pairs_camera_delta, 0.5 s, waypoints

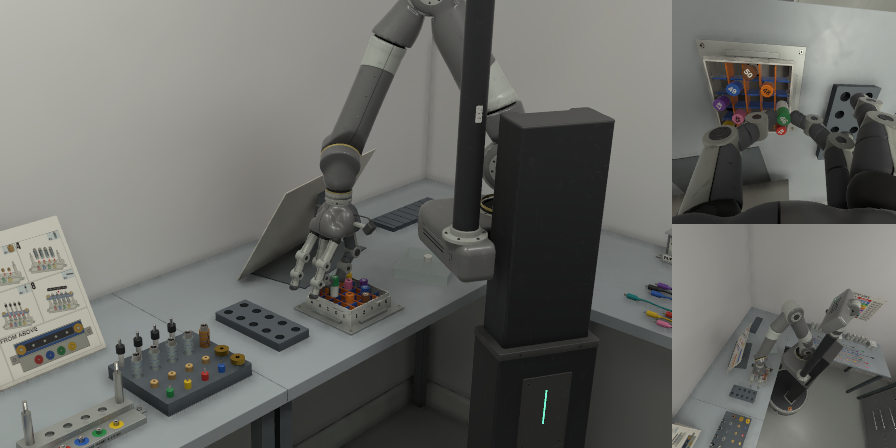R -4 116 2057, -5 94 33, -68 21 -70, 15, tips 0 -21 176, 30 95 177, 0 17 178, -30 95 176. Camera 976, 1 -93 -37

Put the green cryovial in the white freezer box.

position x=+0 y=+9 z=+4 rotation rx=+0.0 ry=+0.2 rz=+0.0 grip=-14 thumb thumb_x=+0 thumb_y=+8 thumb_z=-3 index index_x=+0 index_y=+0 index_z=-1 middle middle_x=+0 middle_y=-11 middle_z=-5 ring ring_x=+0 ring_y=+0 ring_z=+0
